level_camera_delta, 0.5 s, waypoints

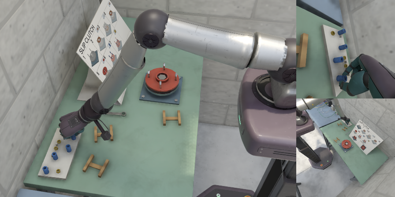R -284 978 735, -19 91 38, -88 1 -47, 5, tips 15 32 124, 16 58 125, 7 44 70, -10 40 62, -21 40 56. Base. Camera 1875, 0 73 69, 100 0 0

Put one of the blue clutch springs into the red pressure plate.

R513471513498500502495t501508498i501493498m500500495r500500497l500501497 B500500500
